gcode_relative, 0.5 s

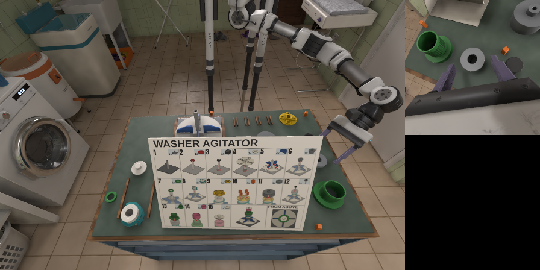R 869 227 68, 35 -61 -71, -87 -50 0, 75. Base. Camera 1216 -167 627, -62 -5 -78, 0 100 -7

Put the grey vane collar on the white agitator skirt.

G91 G1 X10.0 Y-15.9 Z-19.4 A-0.2 B-0.6 C0.4 S75.4
